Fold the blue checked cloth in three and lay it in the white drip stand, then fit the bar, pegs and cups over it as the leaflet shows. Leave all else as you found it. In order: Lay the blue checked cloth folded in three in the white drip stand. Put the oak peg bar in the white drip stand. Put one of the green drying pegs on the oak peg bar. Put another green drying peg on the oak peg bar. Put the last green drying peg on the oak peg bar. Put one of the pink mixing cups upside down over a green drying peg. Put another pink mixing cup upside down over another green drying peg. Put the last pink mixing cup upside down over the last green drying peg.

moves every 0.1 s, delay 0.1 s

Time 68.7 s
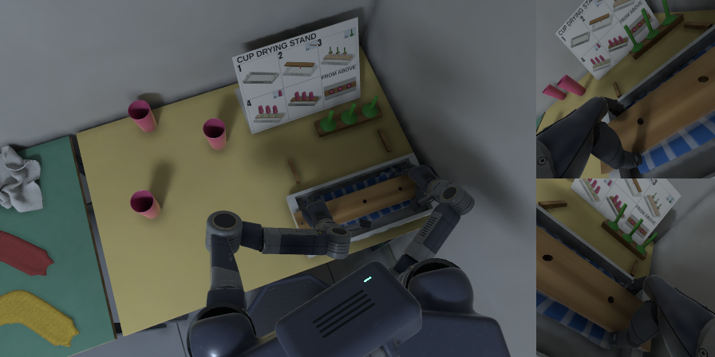C572 R613830349500600500467500594074t516504625i524593626m507593626r490543556l478541551e582798265 L537830323500600500533500406074t515496625i524407626m506407625r490457556l478458551e468768299

Lt500474498m500512499
Lt500475499i499513501
R499499499 L499499499t499476499m500511500
hold
hold
Lm500511499
R499498499 L499499499
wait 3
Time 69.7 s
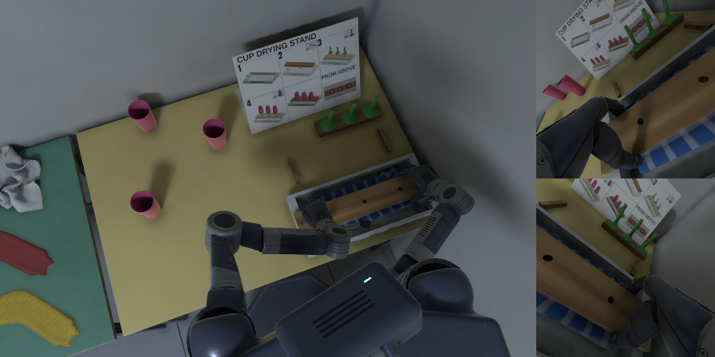C572 R613830349500600500467500594074t516504625i524593626m507593626r490543556l478541551e582799265 L537830323500600500533500406075t515497625i523408626m506408625r490457556l478458551e468768299

hold
R500500499t500515500i499495501m500491500 L500500499t500487500i500506500m500505500
Rt499500500i500499500m500499500 L500501499t501500500i500501500m500501500
Rt500499500i500501500m500501500 Lt500501500i500498500m500499500
R500501499t500498500i500503500m500503500 L499501499500500500500t500502500i500497500m500497500
Rt500497500i500504500m500504500 Lt500503500i500496500m500496500
Rt500491500i500506499m500506500r500499502l500499501 Lt500506500i500495500m500494500r500501502l500501501
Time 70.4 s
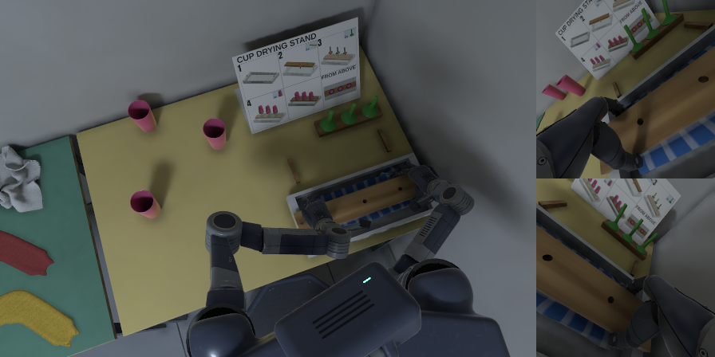C572 R613830349500600500467500594079t516501624i524596626m507595626r490543556l478541551e582798265 L537830323500600500533500406079t515500625i523405626m506405625r490457556l478458551e468768299

Rt500493500i500505499m499504500r500496504l501497503 Lr500500504l501503503
Ri500502500r500499505l501498505 Lt500504500r500501504l500501504
Ri500499500r500499503 Lr501503504l500501503
Rr500501504l500500502 Lr500503504l500499504
